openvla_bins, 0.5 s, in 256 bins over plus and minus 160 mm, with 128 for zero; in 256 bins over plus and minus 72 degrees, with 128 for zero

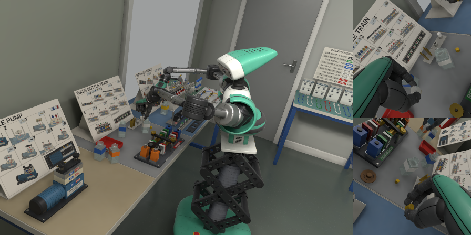R -118 -99 1944, -17 89 42, -40 33 -85, 4, tips 14 36 124, 23 55 125, 5 56 126, -10 43 56, -22 41 51. L -181 -7 1643, -19 89 43, 59 45 -67, 3, tips 15 -34 124, 16 -60 125, 7 -45 63, -10 -43 56, -22 -42 51. Base. Camera 882, 17 -89 -42

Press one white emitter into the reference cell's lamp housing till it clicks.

128 128 128 128 128 128 0 129 129 129 128 127 128 128 128 128 128 128 128 128 128 128 145 185 44 128 128 128 0 128 128 128 128 128 128 128 128 128 128 128 128 128 128 128 128 128 128
